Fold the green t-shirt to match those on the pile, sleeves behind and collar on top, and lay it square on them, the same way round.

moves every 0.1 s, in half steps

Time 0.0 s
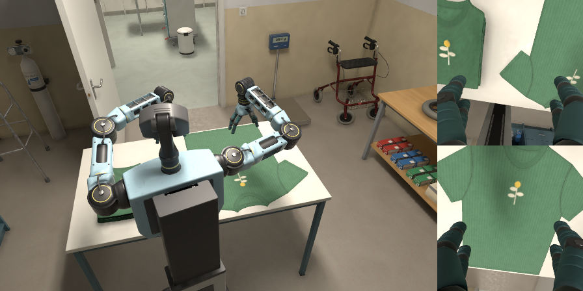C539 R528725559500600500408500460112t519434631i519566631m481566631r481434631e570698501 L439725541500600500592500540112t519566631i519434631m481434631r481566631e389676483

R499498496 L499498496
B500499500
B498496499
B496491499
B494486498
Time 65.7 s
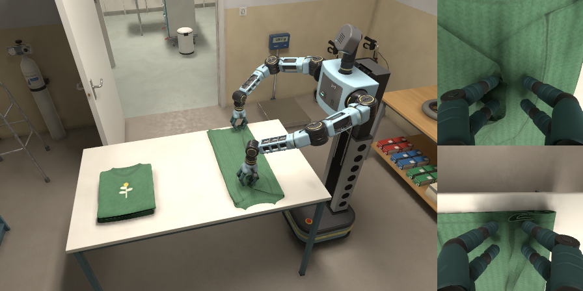C539 R527799662501600500597500524030t518477631i519523631m481523631r481477631e583712705 L532799536489599497404488476030t518523631i519477631m481477631r481523631e611717531

R465498490 L467496490496500518500
R465496490 L467494490496500518500
R467488490 L469488492496500518500
R471474490e486490470 L475478493496500516500
R477452493 L481460494497500512500
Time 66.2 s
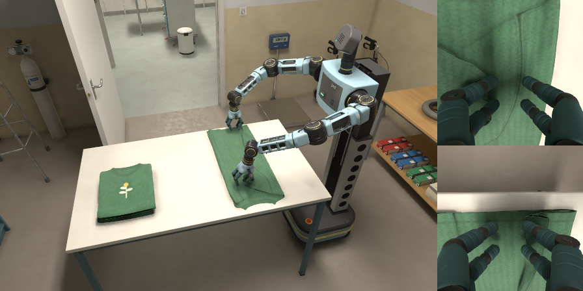C539 R520798660501600500597499524030t518477631i519523631m481523631r481477631e580713699 L525797534477597494406476477030t518523631i519477631m481477631r481523631e610717532

R484432496 L489442495499500508500
R492414497 L504420499
R500402500 L520406505500500500500
R506394501 L537394509501500494500e521432448
R512396502 L547398510503500490500e520434454
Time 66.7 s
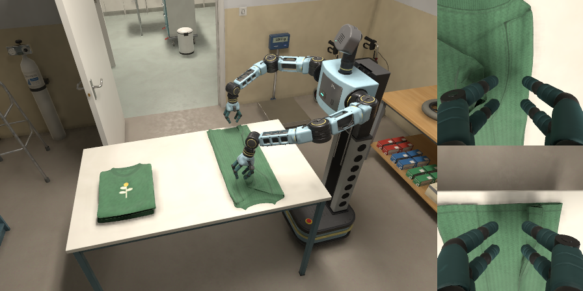C539 R518781660500600500597500524030t518477631i519523631m481523631r481477631e580706701 L525782534475596493406474477030t518523631i519477631m481477631r481523631e612707524

R512426502 L541424509
R508460501
hold
hold
R502498500
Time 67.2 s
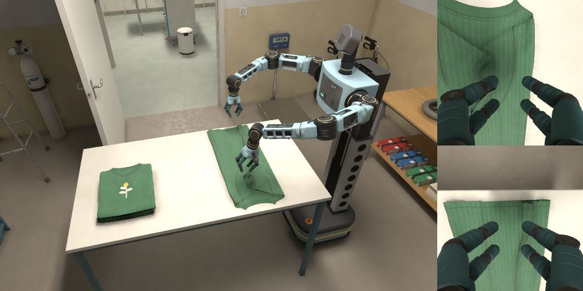C539 R519772660500600500597500524030t518477631i519523631m481523631r481477631e581702703 L530772535478597494406477476030t518523631i519477631m481477631r481523631e615701519

hold
R508498501t500501500i500499500m500498500r500502500 L510498503498508500500t500502500i500498500m500498500r500502500
R516502502 L521498509496522498500
R522506501t500502499i500496499m500497499r500504499 L530500516494534497500t500503500i500497500m500496500r500504500
R528510502t500506498i500490497m500491497r500510497e506496513 L538502519493542495500
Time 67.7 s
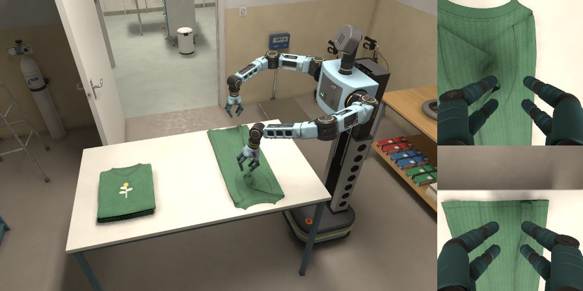C539 R520772660500600500597500524028t518478631i519522631m481522631r481479631e582703705 L532772537478598495404478486034t518525631i519475631m481475631r481525631e616700518

R532510502t500502499i500497499m500497499r500504499 L540502521493544495500t500503500i500496500m500496500r500504500
R534512504t500507498i500490497m500489497r500511496 L540504519493546495500
R534514504t500499501i500501501m500501501r500499501 L538508521493546495500t500504500i500496500m500497500r500503500
R534516504t500505499i500491497m500491497r500509497 L538510521493546495500
R534518504t500501502i500501502m500501502r500498502 L536510521493544495500t500504500i500497500m500497500r500504500
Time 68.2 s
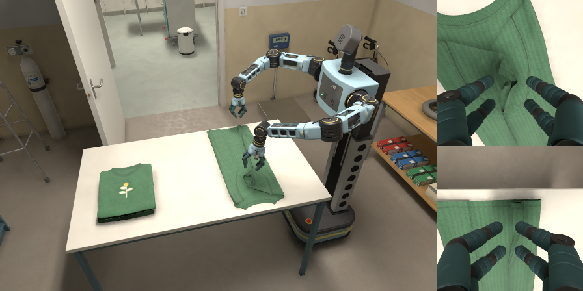C539 R527775661500600500597500524015t518483630i519514629m481514629r481487629e584702709 L540774541480598496404481518043t518530631i519471631m481471631r481529631e619699514

R534520502 L536510521495544495500m500497500
R534522502t500502501i500501502m500501502r500498502 L536512519495544495500t500503500i500496500m500496500r500504500
R534524502t500503499i500495499m500496499r500505499 L534514518495546495500i500497500
R532524504t500509497i500486495m500486495r500514495 L532516518492546497500t500503500i500496500m500497500r500503500
R528526504t500502500i500498500m500498500r500502500 L532516518492546497500
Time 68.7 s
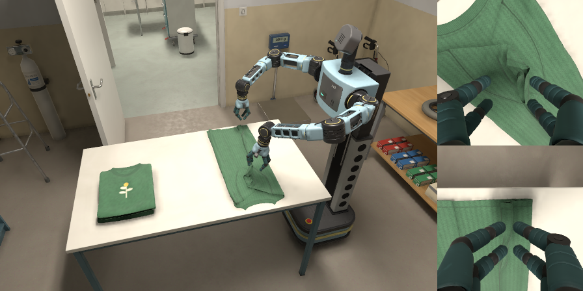C539 R533780662500600500597500524005t518488630i519509629m481510629r481491629e587704713 L546776545482598497414485549051t518534631i519467631m481467631r481533631e621699512

R526526501t500506498i500493497m500493497r500506497 L530516520492544497500t500503500i500497500m500497500r500503500
R524528501t500499501i500502501m500501501r500499501 L530518520493544495500
R522530501t500504499i500494498m500494498r500507498 L528520520493544495500t500502500i500497500m500497500r500503500
R520532503t500499501i500502501m500501501r500499501 L528524518493546495500i500498500
R518534502t500506498i500492497m500491497r500508497 L528528518493546495500t500502500i500497500m500497500r500503500
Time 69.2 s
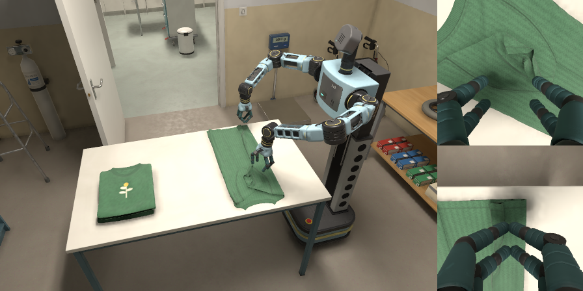C539 R537786662500600500597500524000t518492630i519506628m481507629r481494629e588706714 L552781549483599497433491574057t518537631i519463631m481464631r481537631e622700511

R518536502t500502501i500501503m500500502r500500502 L528534520495546495500i500498500
R514536500m500499502 L528540520494544497500t500502500i500498500m500497500r500502500
R514534502t500502501i500500502m500499501r500501501 L526544519492544497500m500498500e488512513
R510532499t500502499i500498499m500497499r500503499 L522546515492544497500t500502500i500498500r500502500
R508530501t500509496i500487494m500487494r500513494 L519544512493544495500
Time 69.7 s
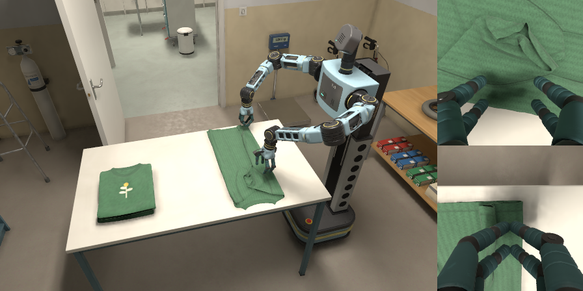C539 R540794662500600500597500524000t518493631i519507631m481507631r481493631e588708714 L557789553485599497460497592062t518539631i519461631m481461631r481539631e620703512

R504528499t500517491i500475485m500475485r500525485 L513542508494538497500
R502524500t500511495i500483491m500483491r500517491 L509538505496524498500
R500522500t500504498i500493497m500493497r500507497 L504534502
R498520500t500501500i500498499m500498499r500502499 L498530500
R492514497t500500499 L486524496
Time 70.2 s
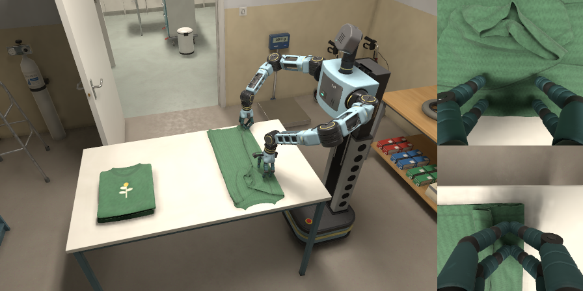C539 R540799662500600500597500524000t518494631i519506630m481506631r481494631e587710712 L558797554487599496476500597064t518540631i519460631m481461631r481540631e619706514

R485508494t500501499 L471514492500500502500
R477502493t500505497i500491495m500491495r500509495 L459504487499500504500
R473500491t500515493i500478487m500478487r500522487 L451500486499500506500
R471498490t500522486i500468476m500468476r500532476 L449498486499500508500
R471498492t500522486m500468476r500532476 L449498487499500508500
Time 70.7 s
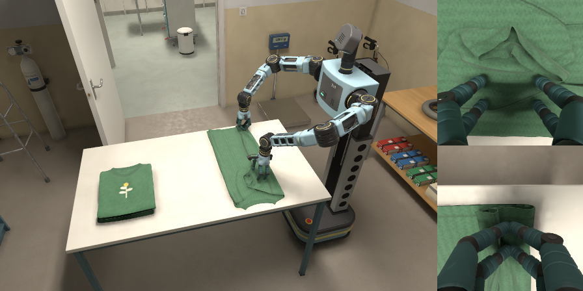C539 R535800661500600500597500524000t518494630i519504630m481505630r481495630e585712709 L550799552485599496476500597064t518540631i519460631m481461631r481540631e616709518

R471498492 L451498488499500508500
R471498492i500468477m500468477r500532477e482500469 L451496488497500510500
R471498490 L449496487497500510500
R471498492 L449496486497500512500
R471498492 L451496486498500512500
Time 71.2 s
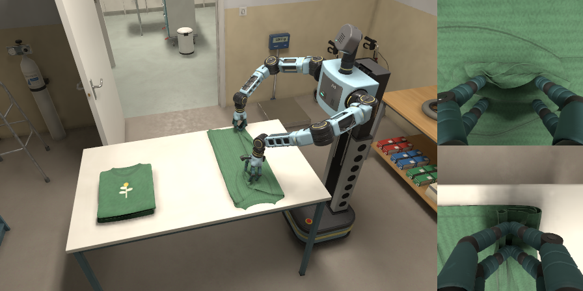C539 R529800659501600500597500524000t518495629i519504630m481505630r481496630e582712704 L539798549479598495476500597064t518540631i519460631m481461631r481540631e613711523

R471498492 L451498486497500512500
R471498490 L451498488497500512500
R471500490 L451496488497500512500
R471500492 L451496486496500514500
R471498492 L451496486496500514500
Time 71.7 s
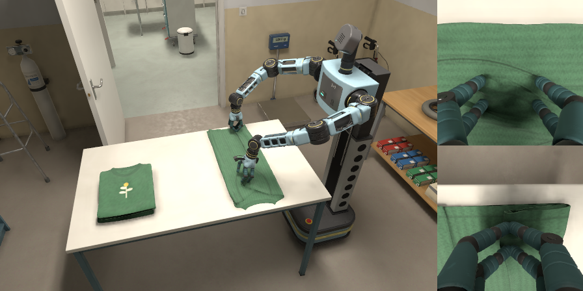C539 R522801658501600500597499524000t518495629i519504630m481505630r481496630e580714698 L528798547472596493476500597064t518540631i519460631m481461631r481540631e611714529

R471498492 L451498486496500516500
R471498492 L451496486496500516500
R471498490 L451496488496500516500
R471498492 L451496488496500516500
R477498493 L461496489498500514500
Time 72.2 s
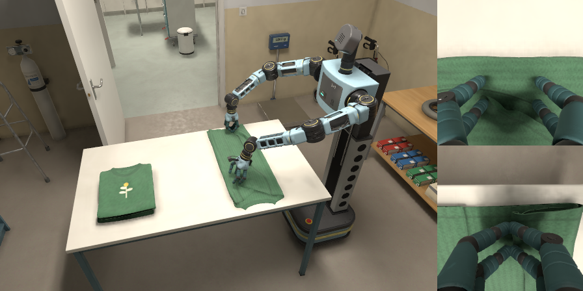C539 R515801656501600500597499524000t518495629i519504630m481505630r481496630e578716691 L517798544462592491476500597064t518540631i519460631m481461631r481540631e608718538

L477498493
hold
hold
hold
Ri500469477r500531477
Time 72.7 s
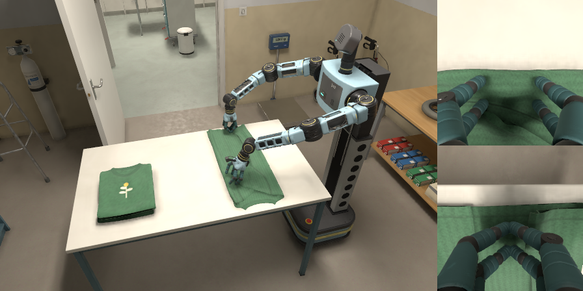C539 R513801656500600500597500524000t518495629i519505630m481505630r481495630e577716688 L513798543459591490476500597064t518540631i519460631m481461631r481540631e608720542

Rt500515492i500476484m500475484r500524484
Rt500509496i500485491m500484491r500515491
Rt500502499i500494497m500494497r500505497
Rt500498500i500501499m500500499r500499499 L508496499
Rm500500499
Rm500500499
L508498501
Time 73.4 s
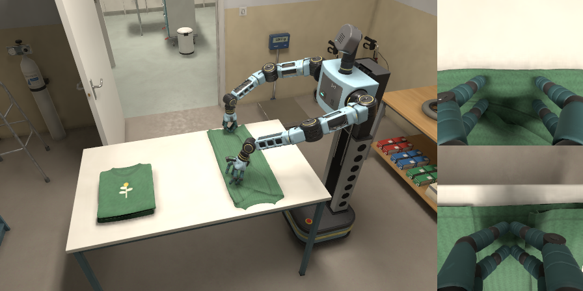C539 R513801656500600500597500524000t518492630i519507629m481507630r481493629e577716688 L513798543459591490476500597064t518540631i519460631m481461631r481540631e608720541

Rt500498502i500503502m500502502r500498502
hold
R502498498t500500501i500501502m500501501 L506494501500498500500t500499500i500501500m500501500r500499500
R499498494500508500500t500503500i500499501m500498500r500501500 L512476503506488503500t500496500i500506500m500506500r500494500
R495498489500518500500t500504500i500497500r500503500 L517456506511476505500t500499500i500500499m500501500r500500499
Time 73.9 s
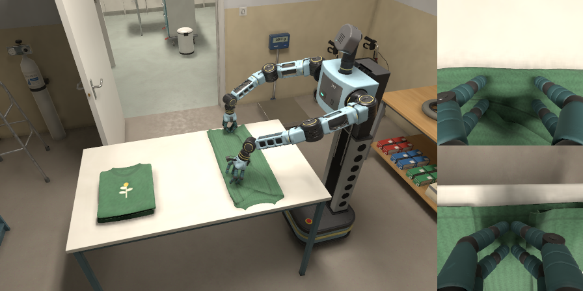C539 R513801656500600500598500522000t518492631i519508631m481508631r481491631e577716688 L514796544459591490473498596059t518538631i519462631m481463631r481538631e608719540

R494500487500526500500t500508495i500487493m500487493r500513493 L527440507517468508500t500496499i500506499m500506499r500494499
R494502485500530500500t500517489i500474483m500474483r500526483 L535436510519464508500t500501500i500499500m500498500r500501500
R498506488502530500500t500519488i500472480m500471480r500528480 L541442513521464509500t500501500m500498500
R499510490500528500500t500511494i500482489m500481489r500519489 L544450516521464509500e519452448
R501514494500524500500t500504498i500492495m500491495r500509495 L548456518521464509500
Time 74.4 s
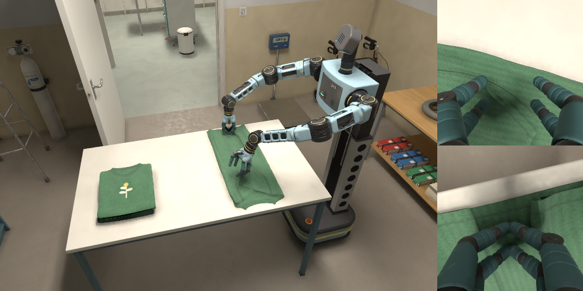C539 R511802653501600500600499502000t518495629i519505630m481505630r481495629e577718683 L520785546455589491451483586060t518538631i519462631m481462631r481538631e612708526

R502516496500520502500t500499501i500500499m500499500r500500499 L552458521521462509500
R502510500t500499500m500500499 L556458521521462507500
R504504502t500503499i500493497m500493497r500507497 L559458524519462506500
R501504506500502500500t500513493i500479488m500479488r500521488 L561460524519464506500
R501504510t500521487i500469477m500469477r500532477 L563462526519464508500
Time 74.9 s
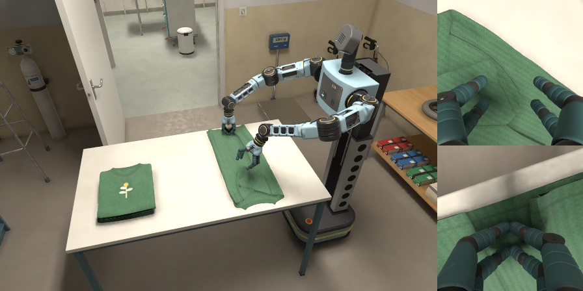C539 R511804653500600500600500494000t518495629i519505629m481505629r481494629e577720681 L532776551452587492432469567060t518538631i519462631m481462631r481538631e617700516

R500502516t500521487i500469477m500469477r500532477 L565462526519464508500
R499502520i500469478 L567464529521462509500
R499502524m500469478r500531478 L569466529521462507500
R498502528 L569470529521462507500
R496502530t500521488 L569474529519464506500
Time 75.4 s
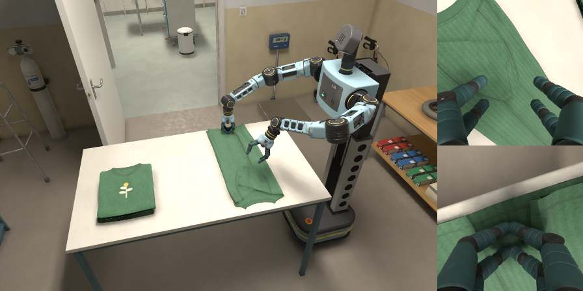C539 R510804657500600500600500494000t518495629i519505629m481505629r481495629e577720682 L546769556449585491420456542060t518538631i519462631m481462631r481538631e623697509

R496502532i500468478m500468478r500532478 L569478529519464508500e521494480
R496502532m500468477 L569480527519464508500
R498502532 L567484527519462508500
R498504530r500532477 L565486526519462506500
R496504530 L561490526519462506500
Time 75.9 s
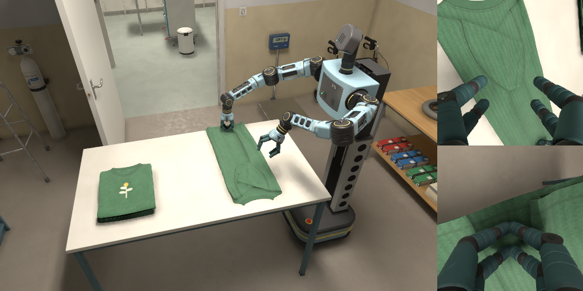C539 R509804662500600500600500494000t518495629i519505629m481505629r481495630e577720683 L559766561446584489416447513060t518538631i519462631m481462631r481538631e627697506

R496504528 L558492523519464508500
R497504526 L554494523519464508500
R499504522 L550496520519464508500
R500504518 L546496518519466508500e500512502
R500504514 L540498515513474506500e498506502
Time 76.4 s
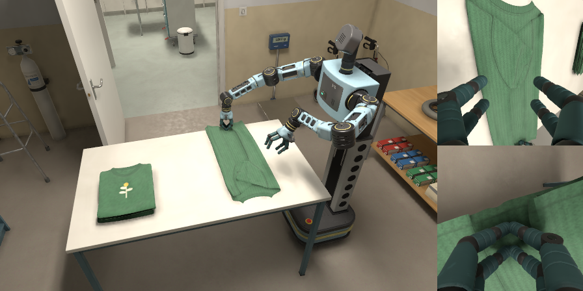C539 R508804666500600500600500494000t518495629i519505629m481505629r481495629e577721683 L570765565444582487420442485060t518538631i519462631m481462631r481538631e629700504

R500504512 L532500514
L521500509
L511500505
hold
hold
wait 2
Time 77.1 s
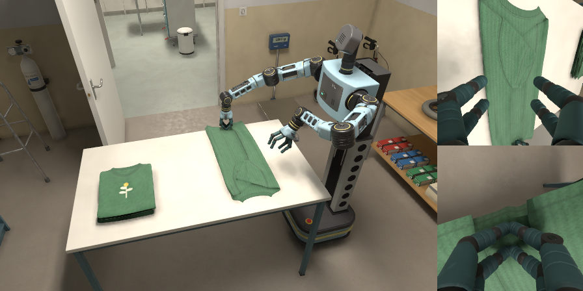C539 R508804667500600500600500494000t518495629i519505629m481505629r481495629e577721683 L573765566444582486421442480060t518538631i519462631m481462631r481538631e628700505

hold
L500500502
L496502503
hold
L498500504
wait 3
R503504506
R503504510
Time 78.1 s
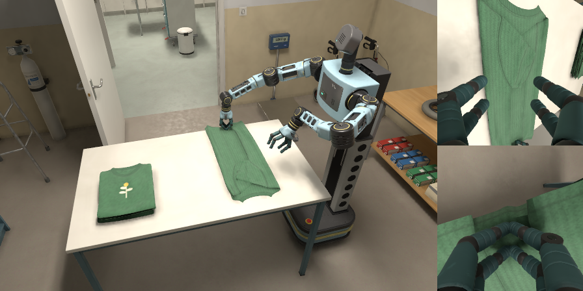C539 R508804667500600500600500494000t518495629i519505629m481505629r481495629e577721683 L573765567444582486421442480060t518538631i519462631m481462631r481538631e628701505

R502504516
R500504518
R500504518
R500502516
R502500512
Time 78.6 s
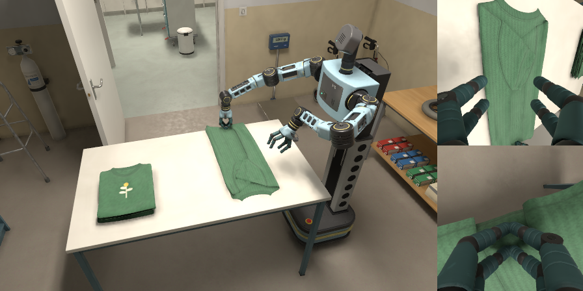C539 R507804670500600499600500494000t518495629i519505630m481505629r481495629e577721682 L573765567444582486421442480060t518538631i519462631m481462631r481538631e628701505

R503494508i500469477m500468477
R505488505t500516492i500476485m500475485r500525485
R506482503502498502500t500503499i500493496m500492496r500508496
R506474501t500495502i500505501m500505501r500495501e499476524
R508468499499496504500t500492501i500509501m500508501r500492501
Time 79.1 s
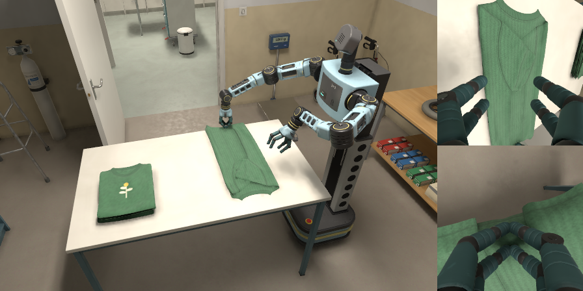C539 R507802671500600500600500495000t518493630i519506630m481506630r481494630e578719687 L572765567444582486421442480060t518538631i519462631m481462631r481538631e628701505

R510462497498496504500
R513460496497494506500t500494501i500507501m500507501r500493501
R513454496497494506500t500496500i500505500m500505500r500495500
R515450494499494508500t500494500i500506500m500507500r500493500
R524442485499492510500i500505500
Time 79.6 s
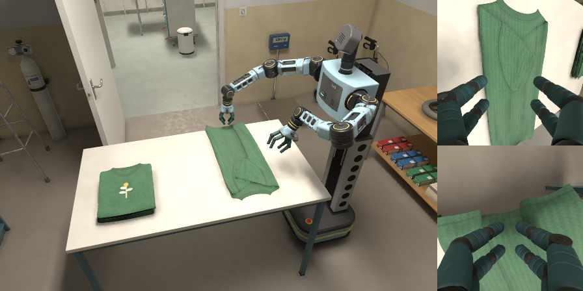C539 R508793670496600499600504498016t518484631i519516631m481516631r481484631e579712696 L572765567444582486421442480060t518538631i519462631m481462631r481538631e628701505

R538438475498490514500t500495500i500506500m500506500r500494500
R554430458496490518500t500495500i500506500m500506500r500494500
R568426444495488522500t500494500i500506500m500506500r500494500
R582424430495488524500t500494500i500507500m500506500r500494500e535458561
R591428421495486526500t500495500m500505500r500495500
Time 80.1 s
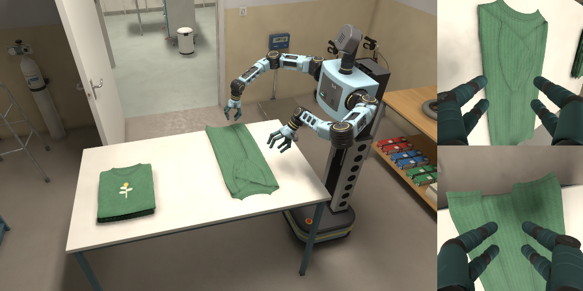C539 R518780662482598497598518506033t518475631i519524631m481524631r481476631e585704711 L572765567444582486421442480060t518538631i519462631m481462631r481538631e628701505

R593436415494486528500t500494500i500506500m500506500r500494500
R593446415494486528500t500495500i500505500m500506500r500494500
R589456417495488526500t500495500i500505500m500506500r500495500
R585466420495490524500t500495500i500506500m500506500r500494500
R580474424497490522500m500504500r500496500
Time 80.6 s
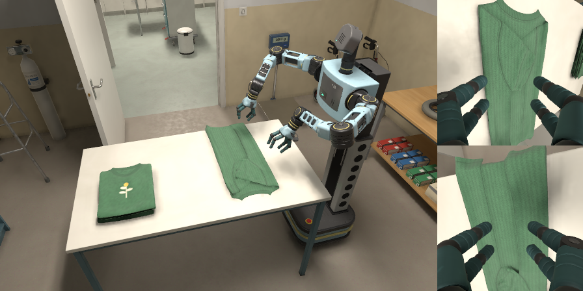C539 R536769645464593492592537513048t518468631i519532631m481532631r481468631e590701716 L572765567444582486421442480060t518538631i519462631m481462631r481538631e628701505

R578480425497492520500t500496500i500504500m500504500r500496500
R574484427497492520500i500503500e478496469
R571486430498492518500t500497500i500503500m500503500r500497500
R565488436498494518500
R560492441498494516500i500502500m500502500r500498500
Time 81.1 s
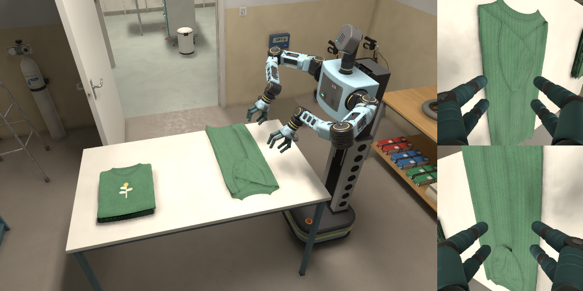C539 R550765630452587488585550517057t518463631i519536631m481536631r481464631e585700711 L572765567444582486421442480060t518538631i519462631m481462631r481538631e628701505

R553494448498496514500
R546496455499496510500t500499500r500498500
R537498464499498508500i500501500m500501500
R528500471499498506500r500499500
R518500482
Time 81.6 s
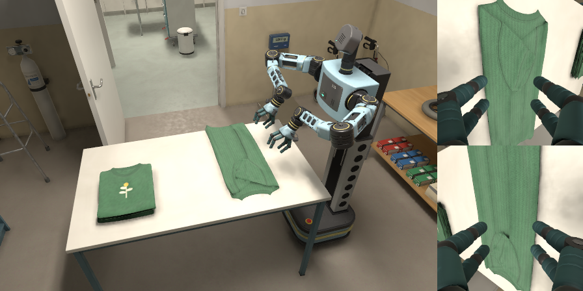C539 R559764621445583487581556519059t518462631i519537631m481537631r481462631e581701703 L572765567444582486421442480060t518538631i519462631m481462631r481538631e628701505

R511500491500498502500
hold
hold
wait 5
R500500500
hold
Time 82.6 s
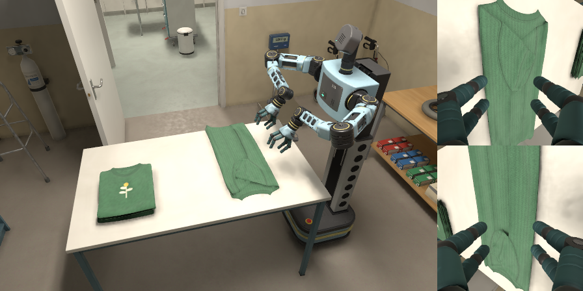C539 R560765620445582486580557519060t518462631i519538631m481538631r481462631e580702701 L572765567444582486421442480060t518538631i519462631m481462631r481538631e628701505

hold
hold
hold
B494495500
B483486499
B471476499
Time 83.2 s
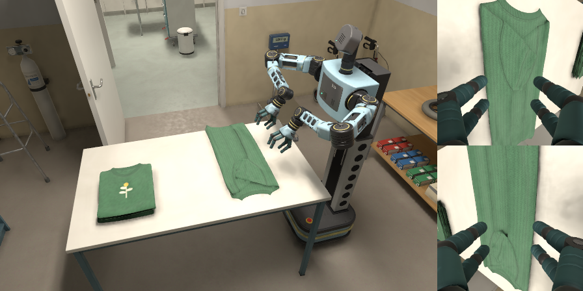C539 R561765622445583487580556520060t518462631i519538631m481538631r481462631e582702704 L574766569445582486420443480060t518538631i519462631m481462631r481538631e630701508

R510494513500500502500 B462469499
R508496513 B456464498
L501498504500500500500 B453461498
L498502498 B454462498
B459466499
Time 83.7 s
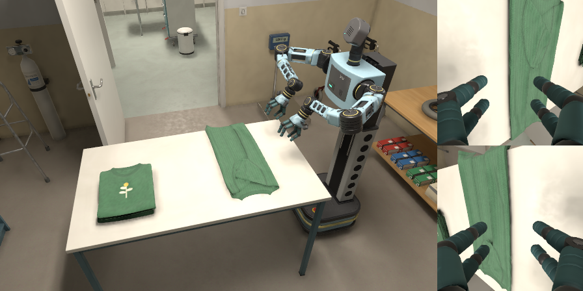C539 R579764648444582487580557519060t518462631i519538631m481538631r481462631e600702728 L592765594444582486421442481060t518538631i519462631m481462631r481538631e646701532

B467472499
B477480499
R499500494 B488490499
B496496501
B499495506
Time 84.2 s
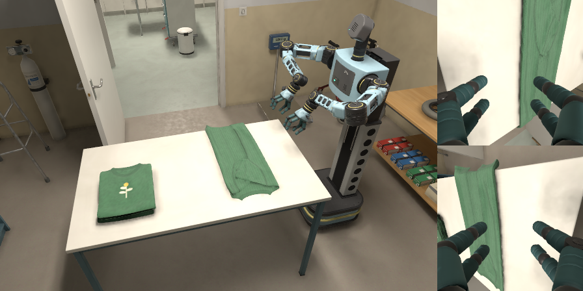C539 R587764660444582487580557519060t518462631i519538631m481538631r481462631e608702740 L600765606444582486420442481060t518538631i519462631m481462631r481538631e655701543

B498490512
B496483517
B494478523
B493472528
B492468533
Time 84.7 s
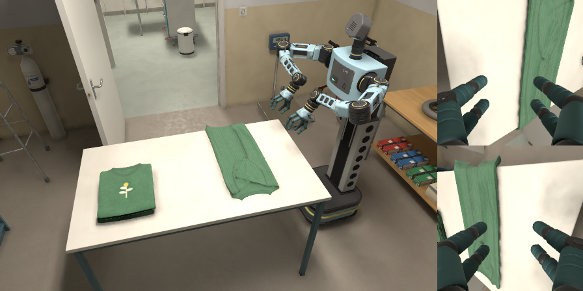C539 R587764661445582483578557524060t518462631i519538631m481538631r481462631e603702743 L603765608445582483422442476060t518538631i519462631m481462631r481538631e662701550

B492463538
B491459544
B490454548
B489450552
B488446556
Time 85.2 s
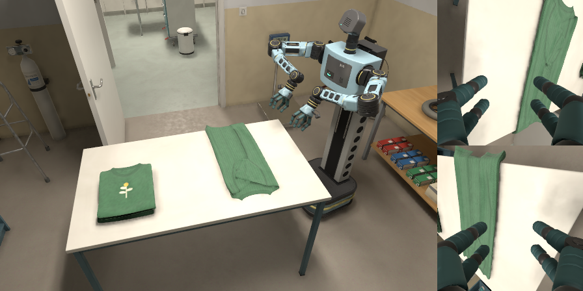C539 R587765665449582475573557537060t518462631i519538631m481538631r481462631e588702748 L611765615449582474427443463060t518538631i519462631m481462631r481538631e679701568

B488442560
B487438564
B487436567
B487434569
B486431571
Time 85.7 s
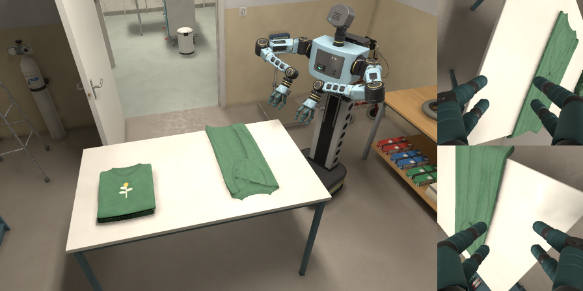C539 R585764671456582463563557553060t518462631i519538631m481538631r481462631e567702752 L620765629456582463438443447060t518538631i519462631m481462631r481538631e697701598

B486429573
B486428575
B486427576
B485426577
B485425577
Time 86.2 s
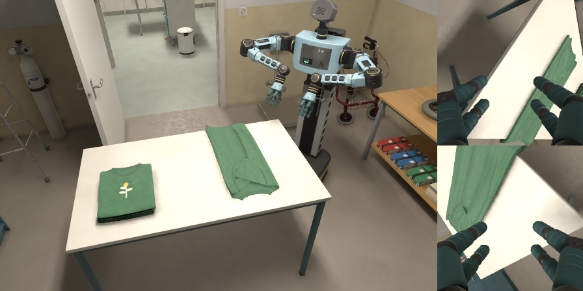C539 R581765677468582453546557568060t518462631i519538631m481538631r481462631e542702751 L626765646468582452454443432060t518538631i519462631m481462631r481538631e709701637

B486426577
B486426577
B486427576
B486429574
B486431572
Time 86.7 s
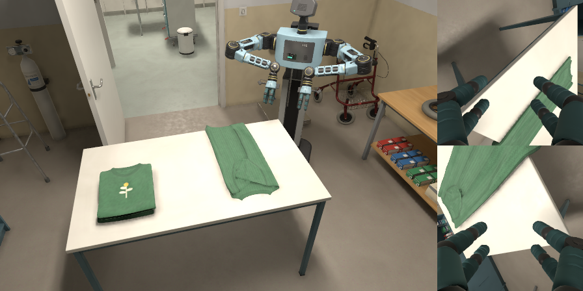C539 R575765682482582446525557578060t518462631i519538631m481538631r481462631e517702742 L627765665482582445475443422060t518538631i519462631m481462631r481538631e709701679

B486433569
B487435567
B488438564
B488441561
B488445558
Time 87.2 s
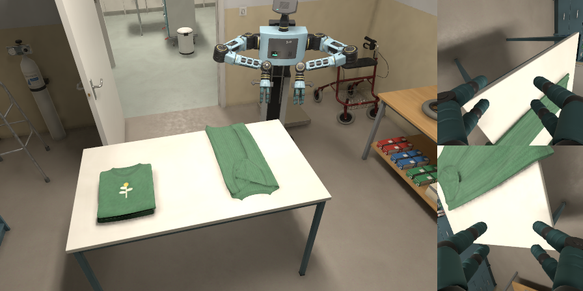C539 R569765685496582443506557582060t518462631i519538631m481538631r481462631e499702729 L624765680496582443494443418060t518538631i519462631m481462631r481538631e700701714

B489449554
B490453549
B490457544
B491462540
B492467535
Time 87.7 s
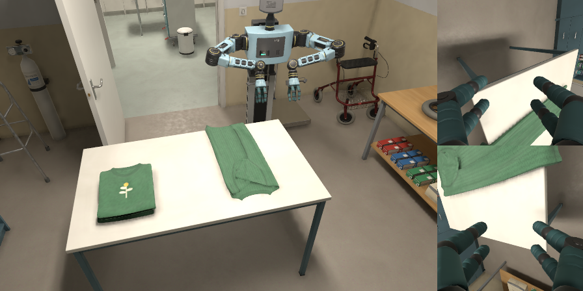C539 R565765686506582443492557582060t518462631i519538631m481538631r481462631e488702717 L619765691506582443509443419060t518538631i519462631m481462631r481538631e688701738

B493472530
B494477524
B496482519
B497487513
B498492508
